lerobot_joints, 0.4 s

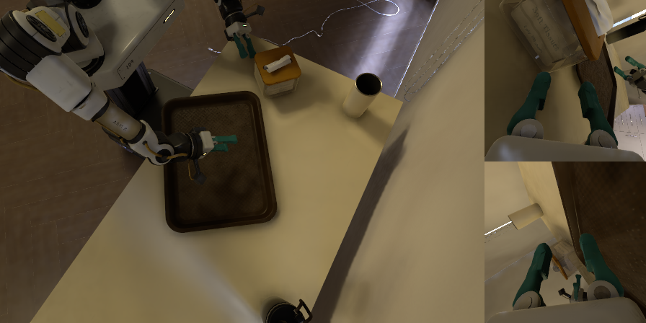R joints 45 43 28 116 -96 -38 -56, 510 -175 91, 57 64 -52, -41 -33 -85, 36. L joints 24 45 4 142 -56 -70 -144, 402 137 54, 73 -57 -37, -24 -73 65, 36. Torso joints 566. Camera 711 -448 879, -17 30 -94, 87 49 0
{"right_j1.pos": 44.7, "right_j2.pos": 43.5, "right_j3.pos": 27.6, "right_j4.pos": 116.2, "right_j5.pos": -96.0, "right_j6.pos": -37.6, "right_j7.pos": -56.4, "right_grip.pos": 50, "left_j1.pos": 23.8, "left_j2.pos": 45.4, "left_j3.pos": 4.0, "left_j4.pos": 142.0, "left_j5.pos": -55.8, "left_j6.pos": -69.8, "left_j7.pos": -144.2, "left_grip.pos": 50, "t1.pos": 566.4}

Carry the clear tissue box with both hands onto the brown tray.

{"right_j1.pos": 28.4, "right_j2.pos": 49.1, "right_j3.pos": 27.6, "right_j4.pos": 103.7, "right_j5.pos": -108.0, "right_j6.pos": -34.7, "right_j7.pos": -36.5, "right_grip.pos": 50, "left_j1.pos": 23.2, "left_j2.pos": 40.4, "left_j3.pos": -3.6, "left_j4.pos": 135.3, "left_j5.pos": -73.7, "left_j6.pos": -64.0, "left_j7.pos": -142.8, "left_grip.pos": 50, "t1.pos": 565.8}
